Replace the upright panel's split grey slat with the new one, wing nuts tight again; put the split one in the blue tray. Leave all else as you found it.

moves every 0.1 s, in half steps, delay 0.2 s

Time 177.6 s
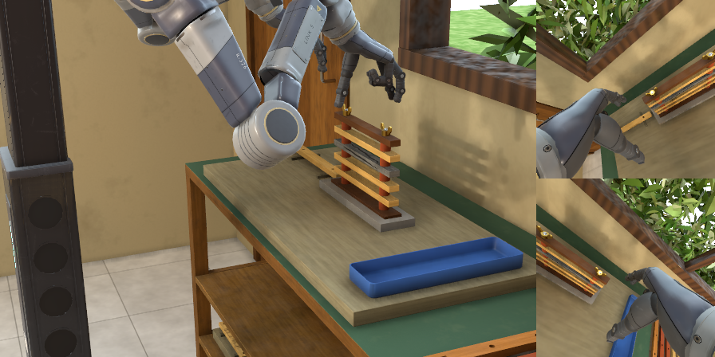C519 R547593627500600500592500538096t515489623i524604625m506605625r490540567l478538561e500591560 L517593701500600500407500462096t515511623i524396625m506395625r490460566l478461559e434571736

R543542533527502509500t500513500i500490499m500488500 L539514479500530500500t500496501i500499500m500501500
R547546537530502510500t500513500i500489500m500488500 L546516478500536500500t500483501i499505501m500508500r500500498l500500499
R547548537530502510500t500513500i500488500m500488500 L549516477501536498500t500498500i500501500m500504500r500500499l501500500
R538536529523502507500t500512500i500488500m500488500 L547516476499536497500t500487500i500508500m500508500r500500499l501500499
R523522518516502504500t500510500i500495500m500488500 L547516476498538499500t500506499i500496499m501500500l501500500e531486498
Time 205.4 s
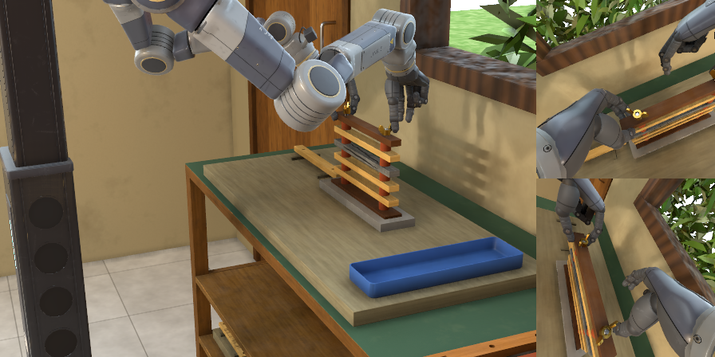C519 R567613663500600500541500591072t509502624i524589626m506589625r490540566l478539560e517578574 L541618698513594468407500464018t516471624i524438625m506438625r490458556l478458551e434585724

R471500501t506504501
R472502495t507502500
R475502487t507500500
R479502483t507498500
R485500479t505496500
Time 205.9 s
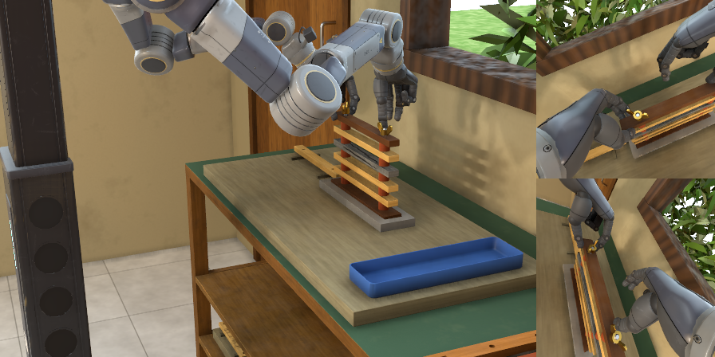C519 R561613664501600500541499591064t513510624i524589626m506589625r490540566l478539560e515580574 L540618698513594468407500464018t516471624i524438625m506438625r490458556l478458551e433585724

R491500475t504494500e493502480
R500500474t502493500
R506500474t500492500
R512500477t498492500
R518498483t497494499
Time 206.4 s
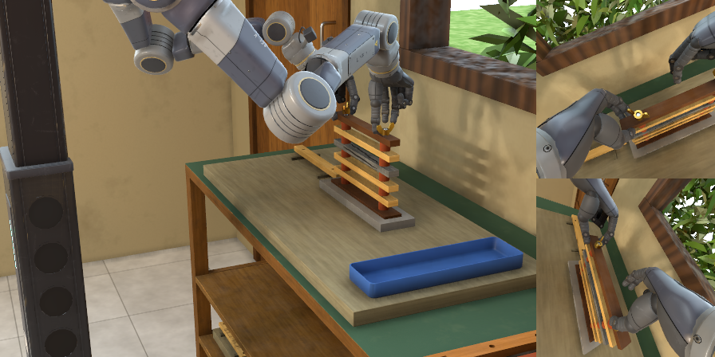C519 R559613658500600500541500591066t520508625i524589626m506589625r490540566l478539560e512582569 L540618698513594468407500464018t516471624i524438625m506438625r490458556l478458551e433584724

R522498489t496495499
R524498495t495497499
R523498501t494498500
R520498508t493500500
R514498514t493502500
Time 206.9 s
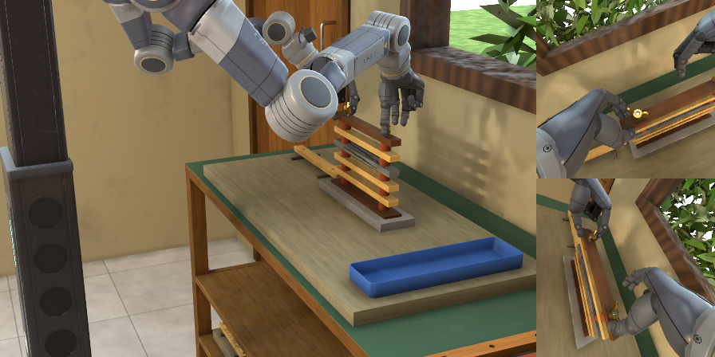C519 R564614656500600500541500591073t519501624i524589626m506589625r490540566l478539560e513581568 L541618698513594468407500464018t516471624i524438625m506438625r490458556l478458551e433584724

R509498519t494504500
R502498520t495506500
R498498521t497507500
R496498514t499508500 Lt502471488m499514494r500499499
Rt501508501
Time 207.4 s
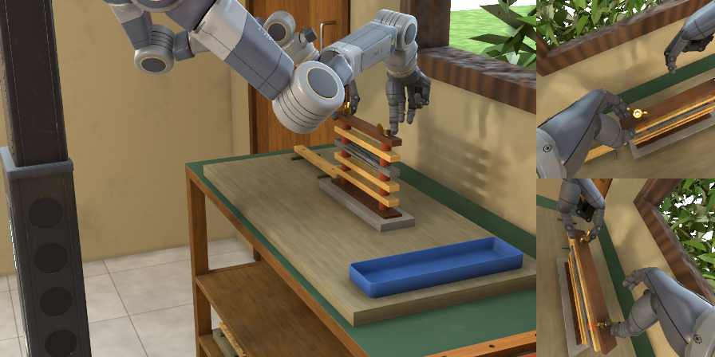C519 R567614660500600500541500591075t512499624i524589626m506589625r490540566l478539560e516579572 L541618698513594468407500464018t516471624i524438625m506438625r490458556l478458551e434584724

Rt503508501
hold
Rt504506501
R493500506t504505500
R488500514t505504500
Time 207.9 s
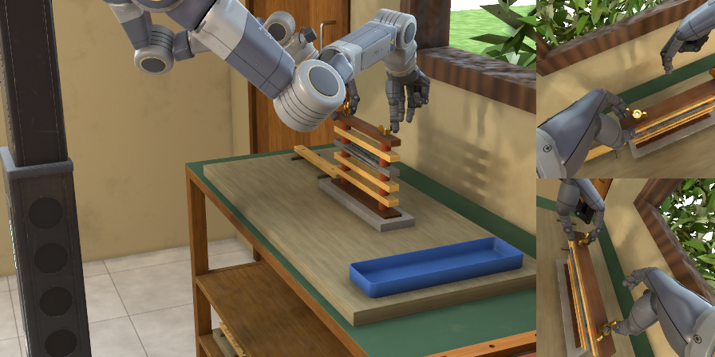C519 R567613661500600500541500591069t511505624i524589626m506589625r490540566l478539560e516578573 L540618698513594468407500464018t515471624i524438625m506438625r490457556l478458551e433585724

R482500517
R477498514t505503501
R474498506t505501501
R472500499
R473500491t505498500
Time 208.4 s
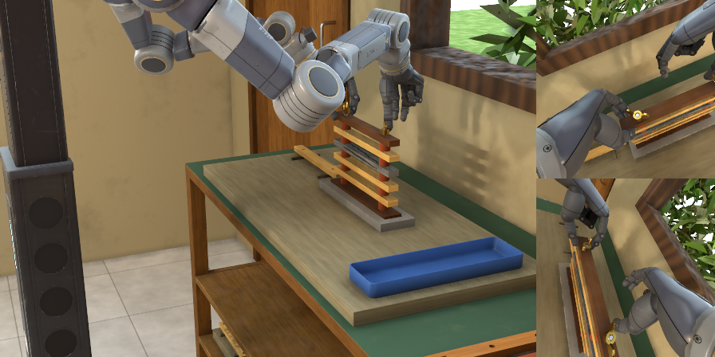C519 R564613664501600500541499591066t513508624i524589626m506589625r490540566l478539560e516579575 L541618698513594468407500464018t515471624i524438625m506438625r490457556l478458551e433585724

R476500486t504497500
R482500480t504496500
R490500476t502494500e495504481
R497500475t501494499
R504500474t499493499
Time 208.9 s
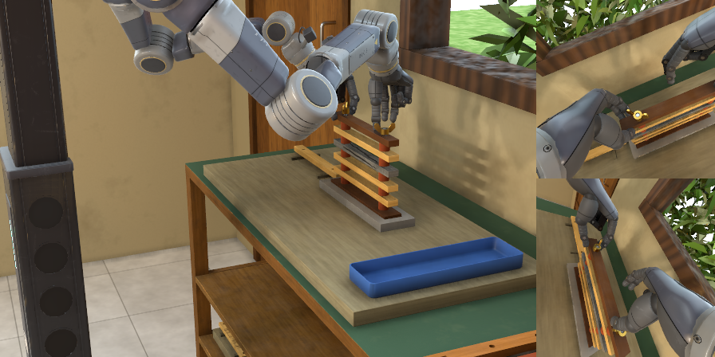C519 R559613661501600500541500591065t518509625i524589626m506589625r490540566l478539560e513582572 L540618698513594468407500464018t515471624i524438625m506438625r490457556l478458551e433585724

R508500475
R515500480t497495499
R519498486t496496500
R523498492t495497500
R522498498t495498500
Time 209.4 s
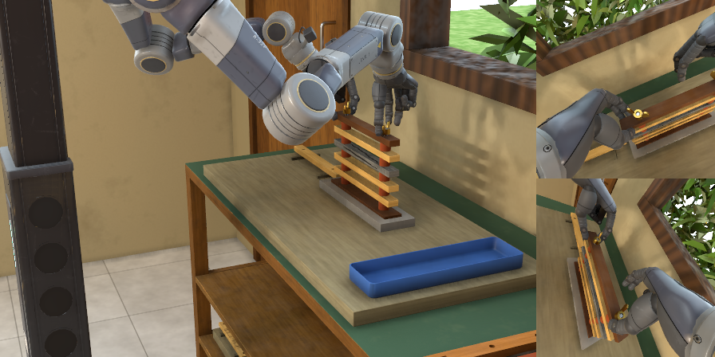C519 R561614656500600500541500591071t519503624i524589626m506589625r490540566l478539560e512582568 L540618698513594468407500464018t515471624i524438625m506438625r490457556l478458551e433585724

R522498505t495500500
R520498510t495502500
R513498516t495503500
R507498520t496505500
R502498522t497506500
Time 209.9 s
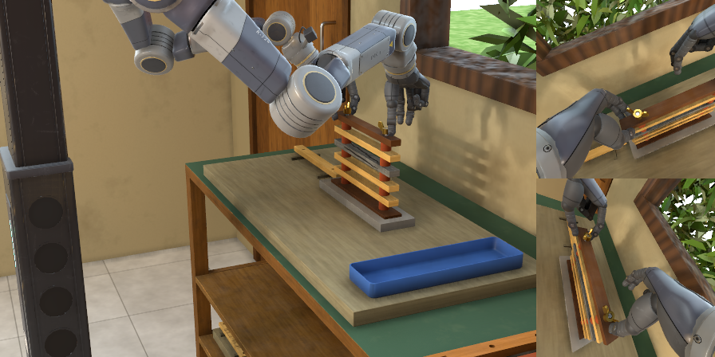C519 R567614657500600500541500591075t515499624i524589626m506589625r490540566l478539560e515580570 L541618698513594468407500464018t515471624i524438625m506438625r490457556l478458551e434585724

R495498522t498507500
R489498521t500508500
R483498519t502508501
R476498516t504507501
R472498510t505506501
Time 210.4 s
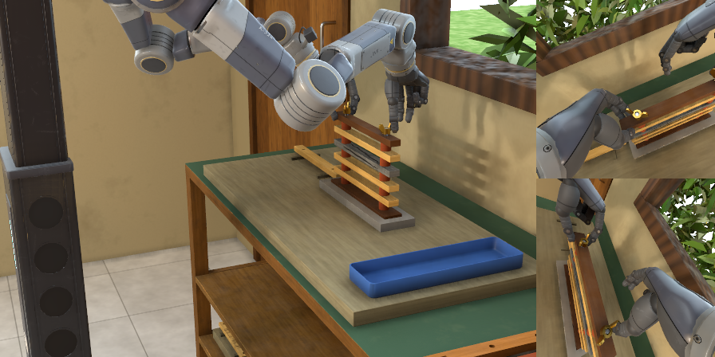C519 R567614663500600500541500591071t510503623i524589626m506589625r490540566l478539560e517578574 L541618698513594468407500464018t515471624i524438625m506438625r490457556l478458551e433585724

R471500503
R472500495t506502501
R472502489t506500500
R477502482t506497500
R484502476t506495500e493506480
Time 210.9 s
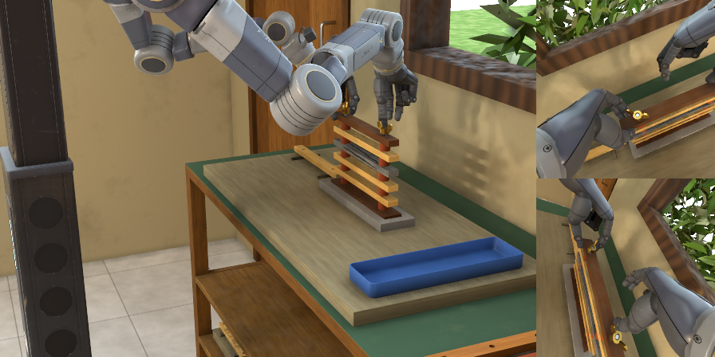C519 R561613664501600500541499591064t513510625i524589626m506589625r490540566l478539560e515580574 L540618698513594468407500464018t515471624i524438625m506438625r490457556l478458551e433585724

R491502475t505494500
R500502474t503493500
R506500474t500493500
R514500478t498493500
R518498483t496494499
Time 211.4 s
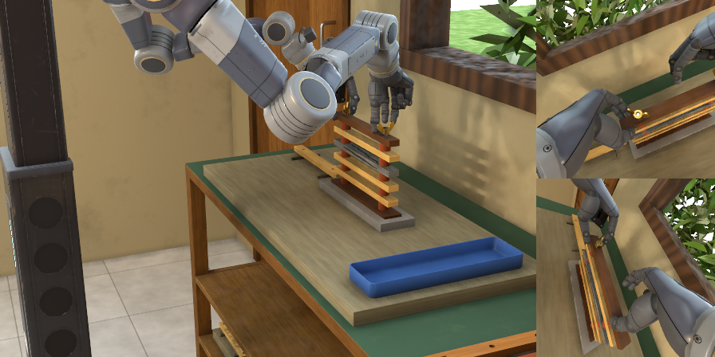C519 R559614658500600500541500591066t520508625i524589626m506589625r490540566l478539560e513582569 L540618698513594468407500464018t515471624i524438625m506438625r490457556l478458551e433585724

R520498489t495495499
R522498494
R523498501t494498499
R520498508t494501500
R515498515
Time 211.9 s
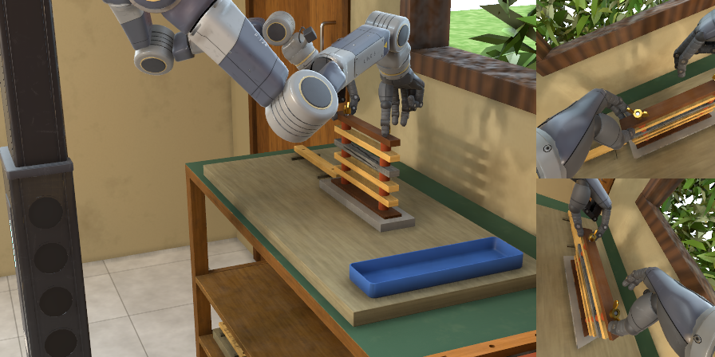C519 R564614655500600500541500591074t518500624i524589626m506589625r490540566l478539560e513581568 L541618698513594468407500464018t515471624i524438625m506438625r490457556l478458551e434585724

R509498521t500503501
R504498521t502503501
R495498522t502503500
R490500520
R486498518
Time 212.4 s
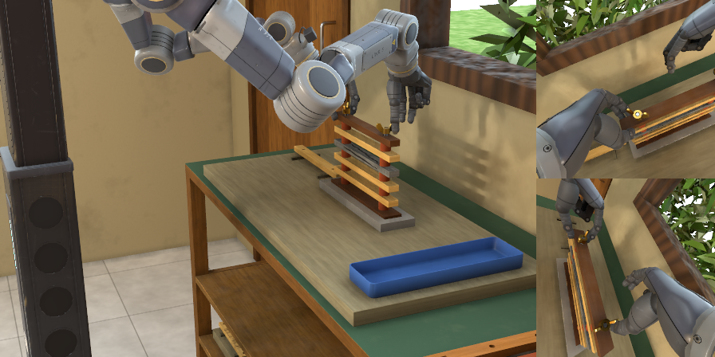C519 R568614660500600500541500591071t514503625i524589626m506589625r490540566l478539560e516578572 L541618698513594468407500464018t515471624i524438625m506438625r490457556l478458551e434585724

R481498514
R475498507
R477500499
R484500496
hold
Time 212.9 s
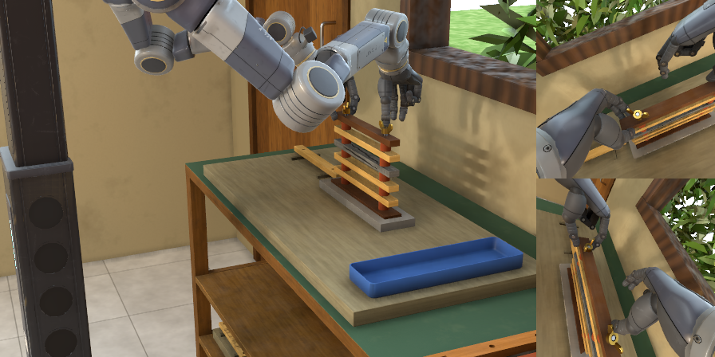C519 R564613664500600500541500591070t515504624i524589626m506589625r490540566l478539560e516579574 L541618698513594468407500464018t515471624i524438625m506438625r490457556l478458551e433585724

R496498498
hold
hold
R497486501 Lt502475491i497513495m500513495
R497472501 Lt501489497i499505498m500505498
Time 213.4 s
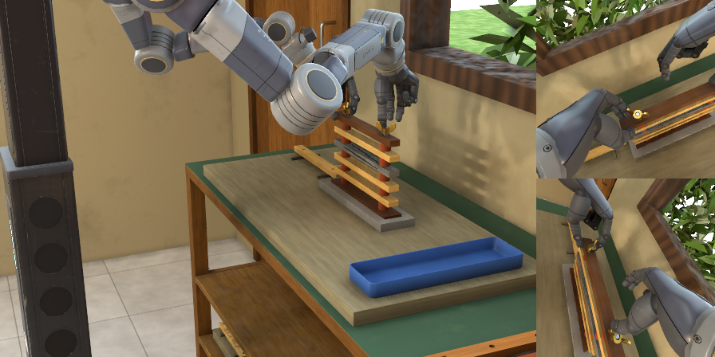C519 R562613664500600500541500591069t515505624i524589626m506589625r490540566l478539560e515580574 L541618698513594468407500464018t515471624i524438625m506438625r490457556l478458551e433585724

R497466501e514482502 Lt500501500i500499500m500499500
R497472501e514482502 L497496501t500502500i501498500m500498500
R497484501 L495480507t500503500i500497500m500497500
L493462512t500503500i500496500m500496500
L492456514t500507500i500493500m500492500r500501504l500502502
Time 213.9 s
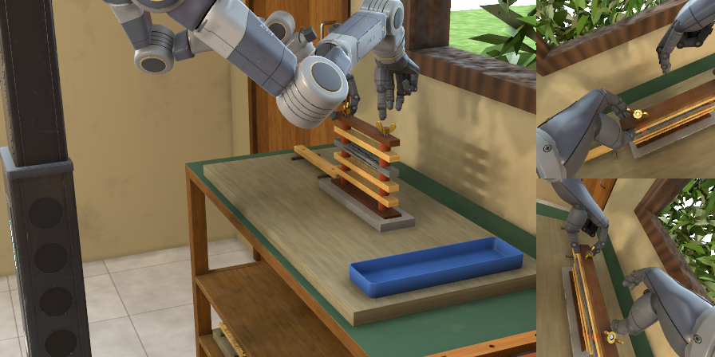C519 R562607665500600500541500591069t515504624i524589626m506589625r490540566l478539560e518577574 L540618699512594468407500464023t515473624i524436625m506436626r490457556l478458551e433584724

L494458510t500505500r500501503l500501502
R497498497 L495474507r500502507l501502505
Lr500501504l500501503
Li500499500l501502504
Lr500500502l501502503
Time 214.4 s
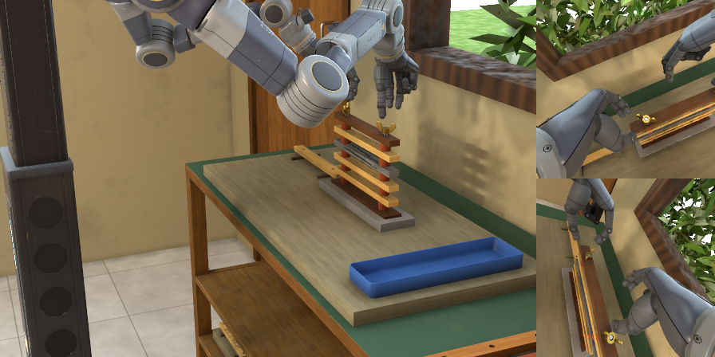C519 R562607665500600500541500591069t515504624i524589626m506589625r490540566l478539560e518577574 L539609702513594468407500464036t515479624i524428625m506427626r490459561l479460554e434582727

R498496499 L499496497l501501503
R498484499 L499480497r500500502
R498470495t500505500i499497500m500496500 L499462497502502501500t500497500i500504500m500505499r500500503l500499502
R493466480500504500500t500513500i499489500m500488500 L500462494504508502500t500496500e520472519
R490470461500508500500m500488500 L504472486508518501500i500504500
R488488445500512500500t500512500i500489500m500488500 L503484482513524501500t500497500i500502500m500502500
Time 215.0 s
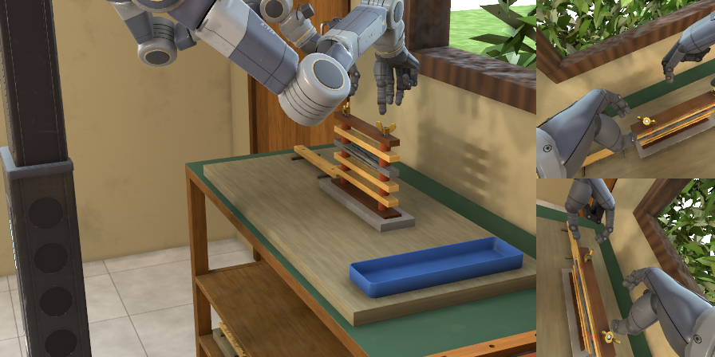C519 R562604664500600500541500591068t515505624i524588626m506589625r490540566l478539560e519576574 L539605701512594468406500465036t515479624i524428625m506428626r490459565l479461559e435580729

R486506440500512500500t500510500i500488500m500488500 L502492484515528500500t500494499i499503499m500503499r500500499l500500499
R487510453500510500500t500509500i500492500m500495500 L502498484515530500500t500499500i500501500m500501500r500501500l500501500
R492506473500506500500t500502500i500494500m500494500 L505498483515530500500t500494499i499503499m500503499r500500499l500500499
R495504485t500503500i500497500 L504500484515528500500t501487497i499507499m500506498r500500497l500500498
R497502492499502502500i500497499m500498499 L504502484517528501500t500499500i500500501m500501500r499500500l500499500
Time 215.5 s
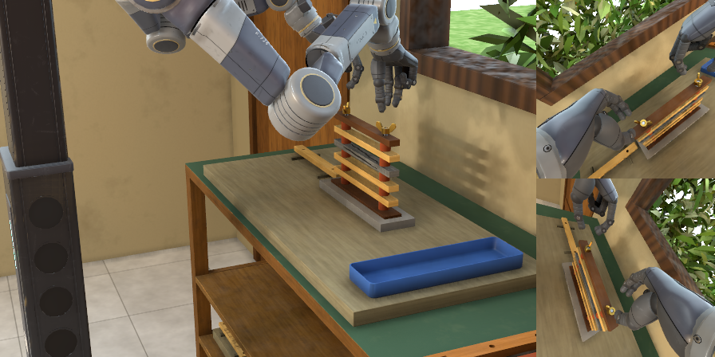C519 R559601652501600500550499587033t515523624i523570626m506570626r490540566l478539560e514580565 L540601698505597477401502487024t515472623i523434625m506434624r490460566l479461559e440574732

R498500495t501511498i500493498m500494498r500501498l501501498 L505500483515530500500t500505501i501497501m500497501l500500501e523476507
Rt500502500i500498500m500498500r500500499l501500500 L505500483515530500500i501495501r500500502e524474505
Rt501508498i500496499m500495499r500500498l500501499 L502500484515528500500
Rt500496501i500503501m500502501r500500501l500500501 L502500484513524499500t500502501
L501500487511518500500
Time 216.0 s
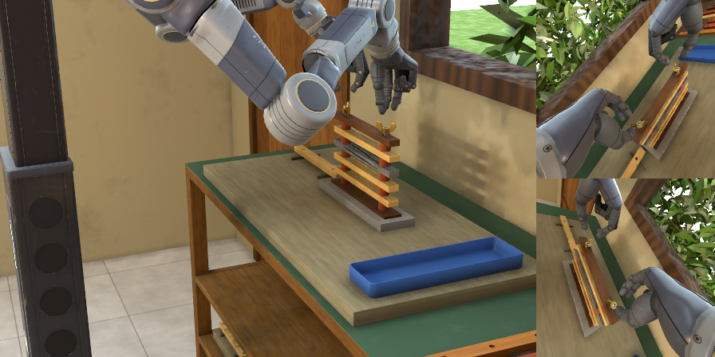C519 R559602650500600500551500586019t515530623i523564625m506565624r490540565l479539558e512582564 L542602694501600491401502515024t515472624i524433625m506434625r490460566l478461559e446568734

Rt499495501 L500500494506512500500
L500500496
Rm500501500 L497498497500504500500
hold
L498498499
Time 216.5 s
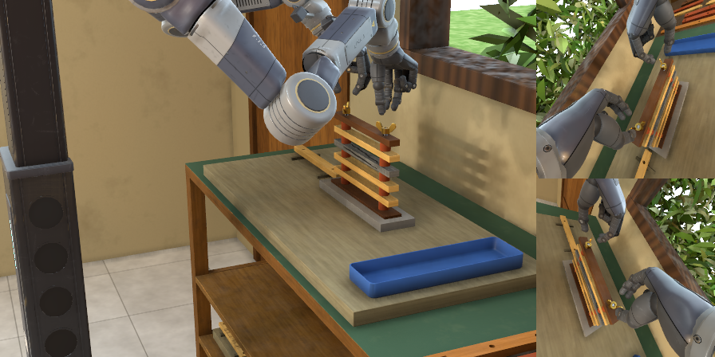C519 R559602650500600500551500586025t515526624i523567625m506567625r490540566l479539559e512581564 L543602692500600500404500530026t515474625i524433625m506433625r490460566l478461560e449565734

hold
hold
hold
R499514497501498498500 L496516498
R499532497501496498500 L496532498503500499500
R496540498500496500500 L496540498
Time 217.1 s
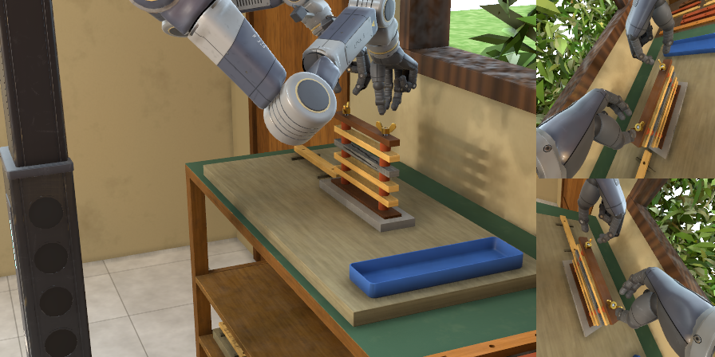C519 R559602650500600500551500586026t515526624i523567625m506567625r490540566l479539559e512581564 L543602692500600499405500531026t515474625i524433625m506433625r490460566l478461560e449565734

R498538499 L497538501
R498532499e494506498 L497532501
R498522499 L498522499
R499510497 L498512499e500500500
hold
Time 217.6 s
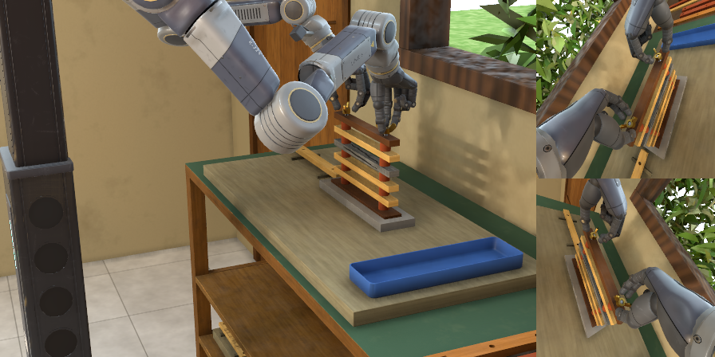C519 R559612650500600500549500587026t515526624i523567625m506567625r490540566l479539559e509585563 L543612692500600500405500531026t515474625i524433625m506433625r490460566l478461560e447570732

R496500498
Rt500504500i500496500m500496500 Lt500495500i500504500m500503501
Rt500505500i500495500m500495500 Lt500494500i500505500m500504501
Ri500495500m500495500 Lt500494500i500505500m500504500
Rt500504500i500494500m500495500 Lt500495500i500505500m500506500
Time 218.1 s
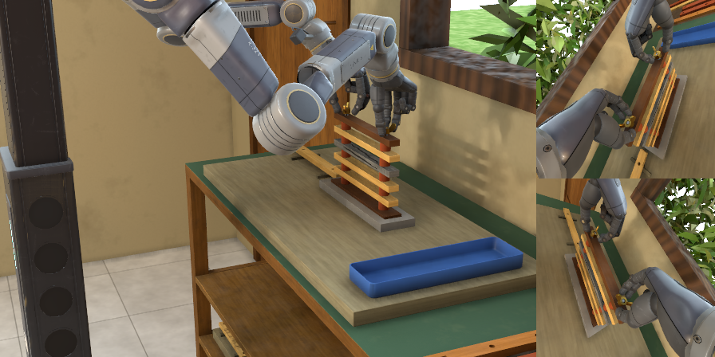C519 R559613650500600500549500587023t515528624i523565626m506566625r490540566l479539559e508585563 L543613692500600501405500531023t515472625i524434625m506434625r490460566l478461560e447570732

Rt500504500i500495500m500495500 Lt500495500i500505500m500506500
Ri500494500m500495500 Lt500500499i500505500
Rt500502500i500499500m500495500 Li500506500m500506500
Rt500503499i500497499m500498499 Li500501500m500506500
Rt501510497i499494498m500496498r500500498l500500498 Lm500504499
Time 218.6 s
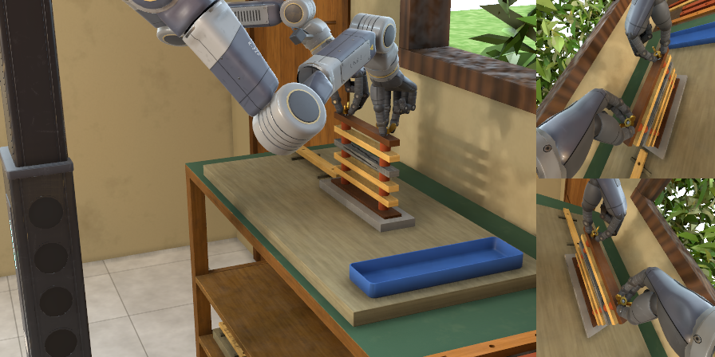C519 R559613650500600500549499587011t515532625i524559626m506559626r490540566l479539559e508585563 L543613692500600501405500531012t515468625i524441626m506441626r490460566l478461560e447570732

Rt502517494i498491496m499494496r500500497 Lt501492498i499504498m500502498r500500499
Rt502517494m499493496l501500497 Lt501487497i498507498m500503497r500500497l501500497
Rt502517494i498490496m499492496r500500497 Lt500491498i499505498m500502498
Rt502516495r500500497l501501498 L497498497t501491498i499506498m500503498r500500497
Rl500500498 Lt501490498i499507498m500504498r500500497l501499497
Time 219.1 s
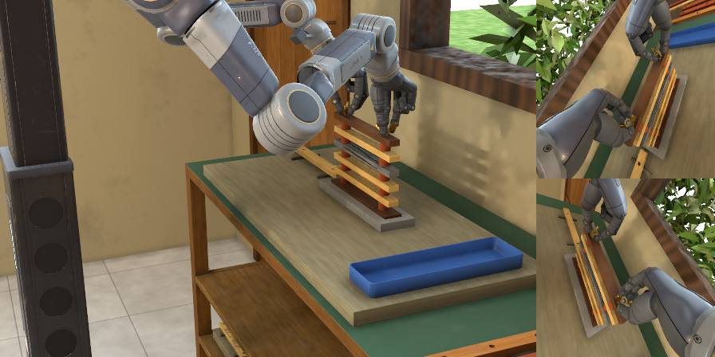C519 R559613650500600500549500587008t515535624i524558625m506558625r490540563l479539557e508585563 L543613692500600501405500531009t515467624i524442626m506444625r490460564l479461558e447570732

Rt502513496i498492498m500494498r500500497l500500498 Lt502489497m500505498
Rt502511497i499494498m500495498l500500498 Li498507498r500500497
Ri499493498r500500497l500501498 Lr500500497l500500498
Rr500501497l500501498 Ll500500498
R499492497l500501498 L498494499r500499497l500500498
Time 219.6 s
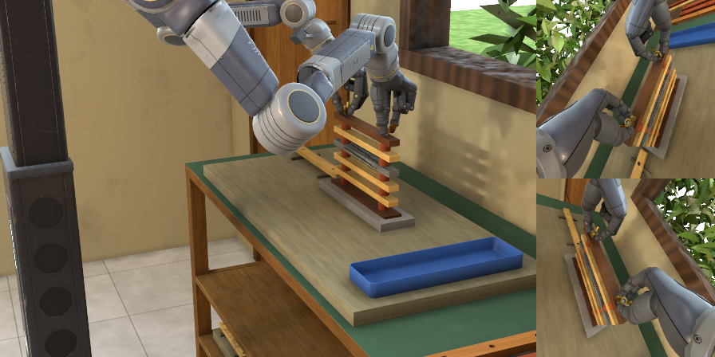C519 R559613650500600500549500587008t515534624i524557625m506558625r490540559l479540554e508585563 L543613692500600501405500531009t514467624i524442626m506444625r491460560l479460554e447570732

R498488499 L498488499
R498490499r499501499l500501499 L499488497
R498494499 Lr499499499l500499499
hold
Rr500502499 L496498498
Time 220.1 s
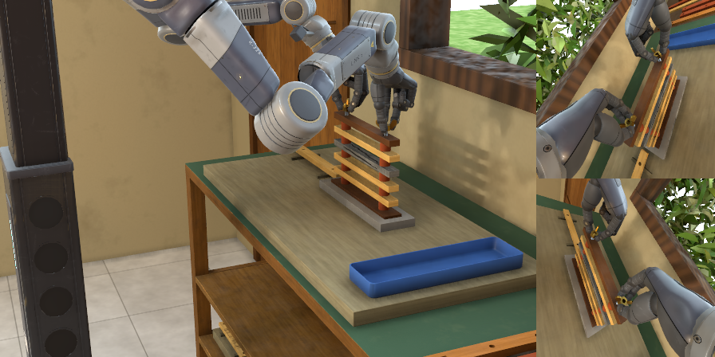C519 R559612650500600500549500587008t515534624i524557626m506558625r490541557l478541551e509585563 L543612692500600501405500531009t515467624i524442626m506444625r491459557l479460552e447570732

Li499508497r500499499l500499499
hold
hold
R494478493 L494478500
R489466485500502500500 L484464502
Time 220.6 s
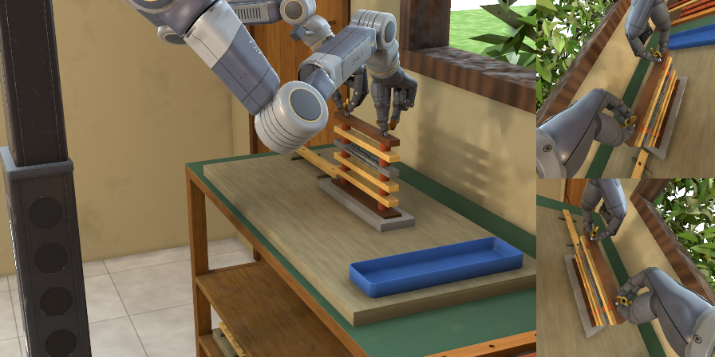C519 R559612650500600500549500587008t515534624i524557626m506558625r490543556l478542551e509585563 L543612692500600501405500531008t515467624i524443626m506444625r490458556l478458551e447570732

R473490461500508500500 L456488512498500499500
R457526437500514500500 L426524521497498501500e428526511
R447544424500518500500 L410542523497498501500e409536506
R446550421500518500500t503513496i498492497 L408548525497498501500t503488496r500499500e405538495
R448552422500518500500t503515495i497491497m500493497 L409550525497498503500e402536485
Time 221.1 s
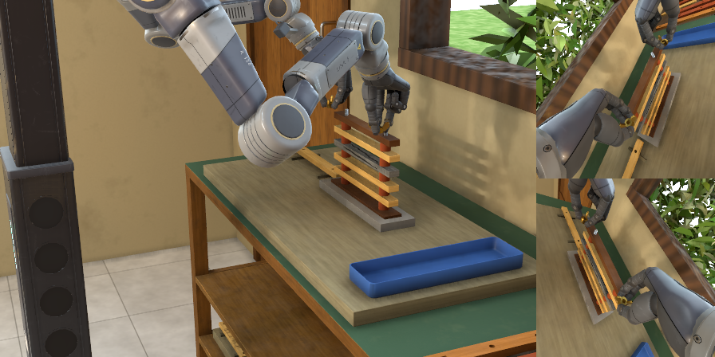C519 R553612640501600501556499583008t515534624i524557626m506558625r490543556l478542551e502589558 L532612695500600499405500530008t515467624i525443626m506445625r490458556l478458551e438572734

R451550426500516500500t503517494i497490496 L417548524497498503500t503486496i498509497e406528481
R463538443500512500500 L437538517t502485495i497510496m499505498e429518484
R474528463498508499500 L456528512t502487496m500504498
R480526470497508501500 L466522510499500502500t502489497i497509497m500503499
R484522472500508500500t503511496i499493497m500495498 L469520507t502490497i498509497m500502499
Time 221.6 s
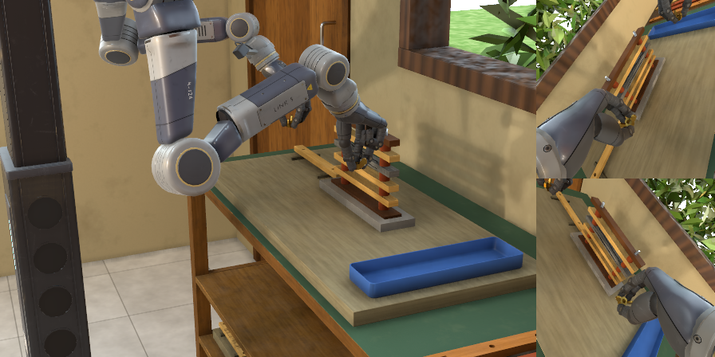C519 R541624622501600502567498574008t515535624i524557625m506557625r490543556l478542551e467603560 L511624701499600497404500528007t515466624i524442626m506445625r490457556l478458551e413580730

R482522471500506500500t503512496e422494656 L466522508497500501500
R476544469498506499500t503514496i498492497m500494498e437476636 L459544511
R471576464497506501500t502512496m500495498e443468600 L456574512499498502500
R477596471e462474560 L467592506
R490602483500502500500t502514495i498491497m500494497e481488525 L485598500
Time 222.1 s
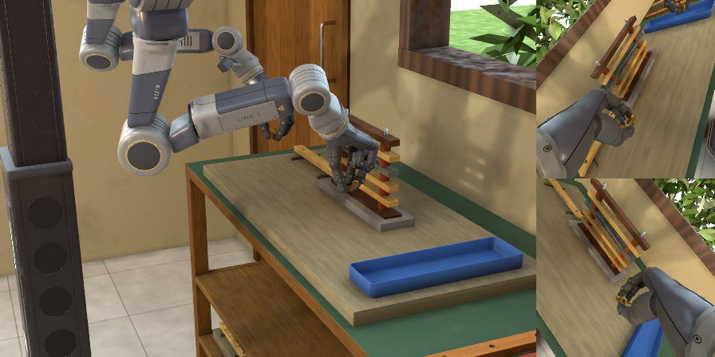C519 R536634614501600502572498569008t515534624i524557625m506558625r490543556l478542551e446603593 L501633704498600495404500528008t515466624i524442626m506445625r490457556l478458551e402582726

R499590493t503516495i498490497e493498506 L496590498t502489496
R502574496m499493497e501500498 L501572498t502487496i498510496m500503499
R501552498i498490496e503502497 L498550499t502485495i498511496m500504498
R499532497t502514496i498491497m500494498 L496534498t502487496i498510496
R496514498t501506498i499496499m501498499 L498516499t501495499i499504499m500501500
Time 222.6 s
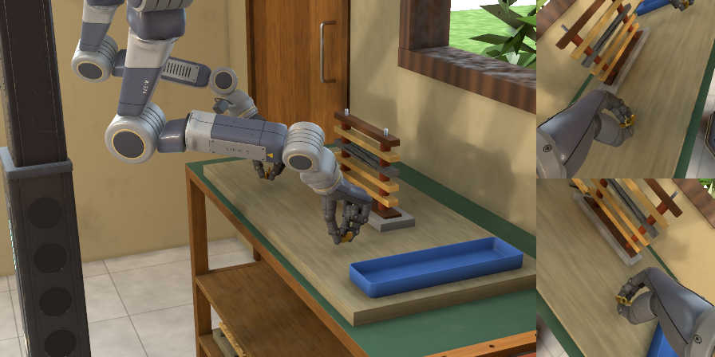C519 R534657611501600501573498568008t515535624i524557626m506557625r490543556l478542551e441599601 L498657705497600495404499528008t515466624i524442626m506445625r490457556l478458551e399587720

R496504498t500499500i500501500m501501500 L499504497t500501500i500499500m500499500
Rt500498500i500502500m500502500 Lt500502500i500498500m500498500
Rt500497500i500503500m500503500 Lt500503500i500496500m500496500
Rt501496500i500504500m500504500 Lt500503500i500495500m500495500
Rt501491500i500510499m500508499r500498504l501498502 Lt500507500i500490500m500489500r500502504l500501503
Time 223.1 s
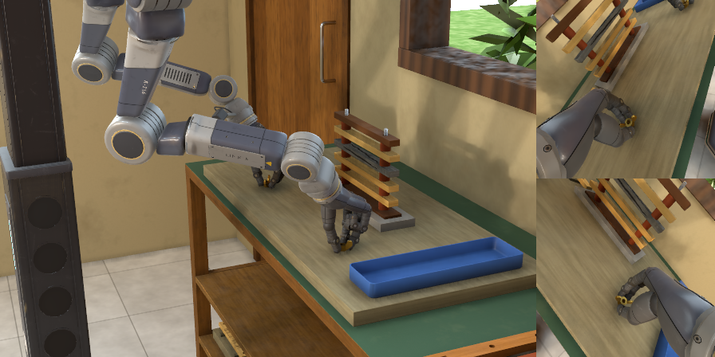C519 R534660611501600501573498568011t515533624i524559626m507560626r490543556l478542551e441600601 L498660705498600495404499527011t515468624i524441626m506444625r490457556l478458551e400588719

Rt501490500i500511499r500499503l501497503 Lt500505500i500490499r500501503
Rt500490501m500504500r500498507l500498505 Lt500502500i499492499r500502507l501502506
Rt500491501i500501500r500500504 Li499497500l500501504
Rr500500504l500500503 Li500502501m500499501r500500504l500500503
Rr500500502 Lr500500502l500500502
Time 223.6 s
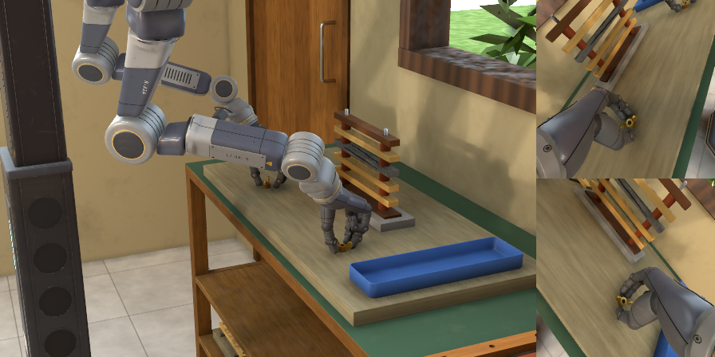C519 R534660611501600501573498568028t515526624i524570625m507567625r490541561l478539555e441600601 L498660705498600495404499527028t515474624i524430625m506433625r490459561l479460555e400588719

Rt500495501r500500502l501500502 Li500503500r500500502
Ri500499500r500500502 Lm501499501
R499502497r500500502l500500502 Lm501498501l500500501
R499500497t500497501r500499501 L499498497r500501501
R499484497r500499501l500500501 L499482497
R499460497500500500500t499498501 L499460497l501500501
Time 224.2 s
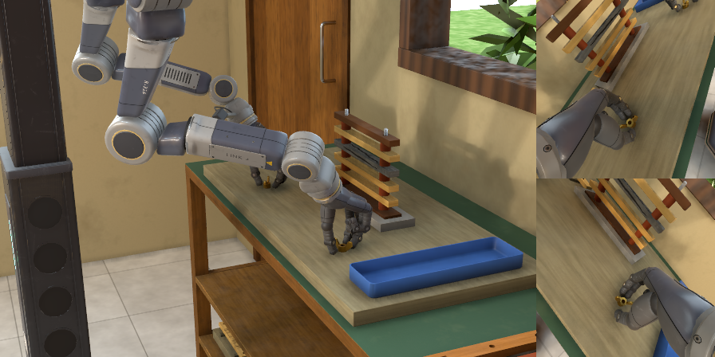C519 R534660611501600501573498568030t516523624i524567625m507567625r490541565l479539559e441600601 L498660705498600495404499527026t515473624i523433625m507433625r490459565l478460558e400588719

R498430499t500504500 L500432500m500500499
R498408499t500506499e501498503 L498412499m499501499
R498396499e509504495 L499400497
R501396503t500500499i500503500m500503500e519512475 L503398497t500503500i500497500m500498500
R510416508500502500500t500498500e527518461 L510418496500498500500
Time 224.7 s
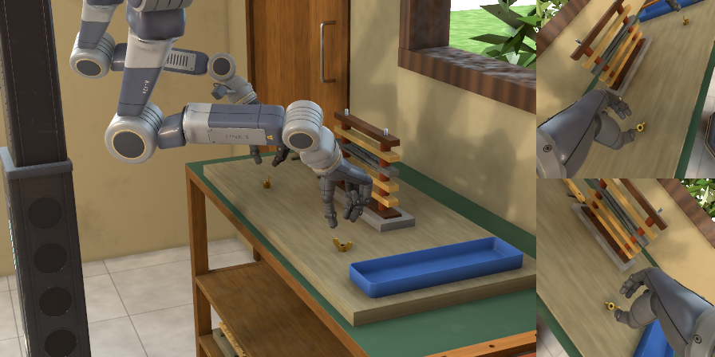C519 R534644611501600501573498568028t515524625i524567625m507567625r490540566l479539559e441599601 L498644705498600495404499527026t515473624i523433625m506432625r490460566l479460559e398585721

R515440515501506503500e533522440 L518444494500494500500t500503500
R518454520501508503500e544524410 L520458493500492500500m500499500
R518458520502508501500e562520366 L520462493500492500500
R520468525504510502500e588506339 L525466493498488499500
R526472532504512502500e608486359 L531472493500484500500
